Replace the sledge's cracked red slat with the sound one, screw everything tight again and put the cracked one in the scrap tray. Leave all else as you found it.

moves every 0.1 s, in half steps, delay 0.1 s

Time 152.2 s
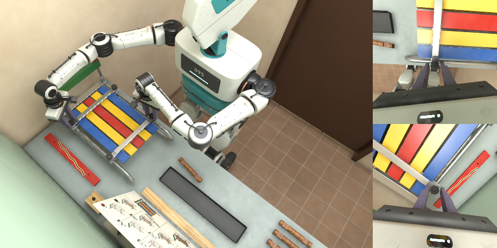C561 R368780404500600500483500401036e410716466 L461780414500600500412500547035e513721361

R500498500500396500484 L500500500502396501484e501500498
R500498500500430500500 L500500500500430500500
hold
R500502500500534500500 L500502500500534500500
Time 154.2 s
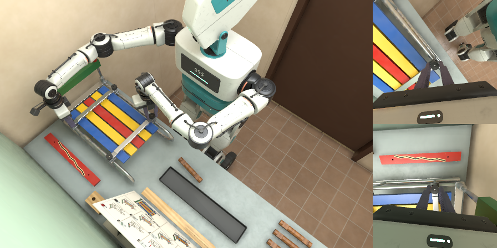C561 R368780404500600500445500584028e410717466 L461780414500600500597500525029e513720361

R500502500500610500500 L500500500500610500500e500496500
R500502500500612500500 L500500500500610500500
R500502500500612500500 L500500500500610500500
R500502500500610500500 L500500500500610500500
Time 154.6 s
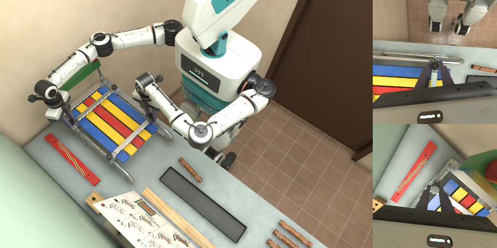C561 R368780404500600500526500597028e410716466 L461780414500600500584500445029e513720361

R500502500500610500500e500496500 L500500500500610500500e500494500
R500502500500610500500 L500500500500610500500
R500502500500610500500 L500500500500610500500
R500502500500610500500 L500500500500612500500
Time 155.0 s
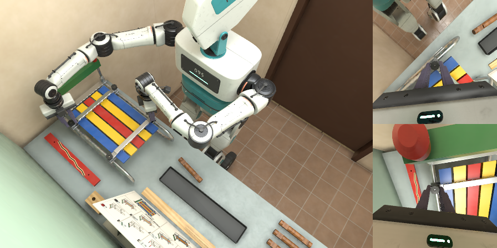C561 R368780404500600500589500546028e410716466 L461780415500600500516500401029e513719361

R500502500500604500515 L500500500500604500514
R500502500500570500508 L500500500500570500507e501494498
R500502500500534500500 L500500500500534500500
R500502500500512500500 L500500500500512500500
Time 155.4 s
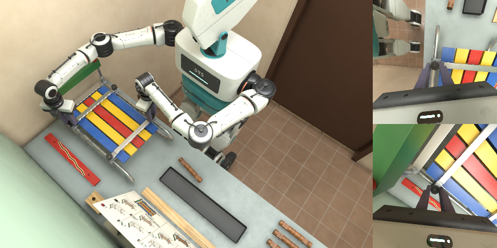C561 R368780404500600500599500485028e410716466 L461780415500600500454500411029e513719361

hold
R498498499500500500500
R500498500 L500500500500500500500
hold
